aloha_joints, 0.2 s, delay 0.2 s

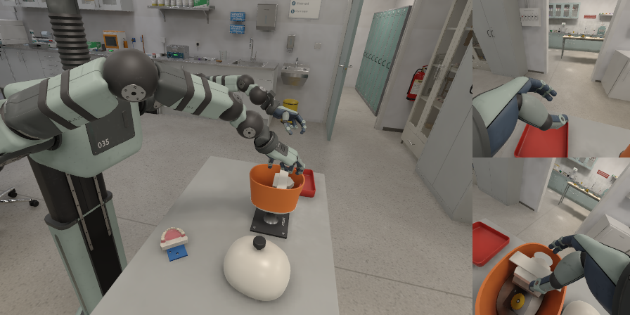R joints 121 -20 49 68 26 -6 15, 554 217 1073, -6 42 -91, 99 14 0, 70, tips 12 -2 105, 20 80 105, 5 80 105, -8 33 56. L joints 151 96 36 104 38 11 -25, 540 453 1102, 54 -54 -64, -71 -70 -1, 39, tips 13 -13 104, 20 -65 105, 5 -65 105, -8 -34 56. Torso joints 804. Base. Camera 665 -438 1448, -33 82 -47, 92 40 4
[2.635, 1.672, 0.633, 1.813, 0.669, 0.186, -0.432, 0.49, 0.013, -0.013, 0.104, 0.020, -0.065, 0.105, 0.005, -0.065, 0.105, -0.008, -0.034, 0.056, 2.114, -0.349, 0.851, 1.192, 0.457, -0.100, 0.262, 0.86, 0.012, -0.002, 0.105, 0.020, 0.080, 0.105, 0.005, 0.080, 0.105, -0.008, 0.033, 0.056, 0.804, 0.000, 0.000, 0.000]

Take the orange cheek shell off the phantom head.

[2.635, 1.671, 0.631, 1.811, 0.666, 0.185, -0.433, 0.49, 0.013, -0.013, 0.104, 0.020, -0.066, 0.105, 0.005, -0.065, 0.105, -0.008, -0.034, 0.056, 2.080, -0.353, 0.831, 1.188, 0.442, -0.073, 0.254, 0.87, 0.012, -0.002, 0.105, 0.020, 0.080, 0.105, 0.005, 0.080, 0.105, -0.008, 0.033, 0.056, 0.804, 0.000, 0.000, 0.000]
